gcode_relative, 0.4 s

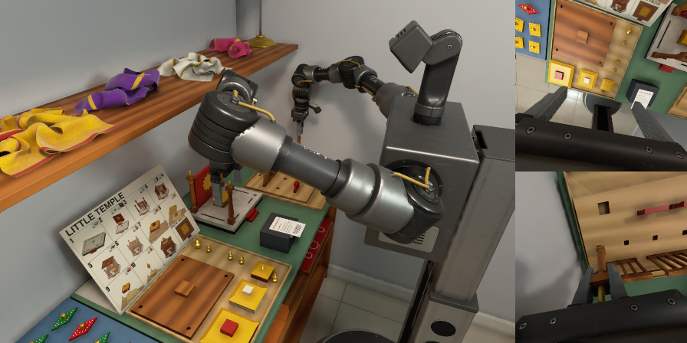R 519 -648 192, 0 0 -100, 1 100 0, 23. L 506 149 355, 0 0 -100, 0 -100 0, 110. Base. Camera 135 860 884, 32 -80 -51, -93 -37 0

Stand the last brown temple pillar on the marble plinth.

T1 G91 G1 X4.2 Y70.7 Z11.6 A0.2 B0.1 C15.1 S0.0
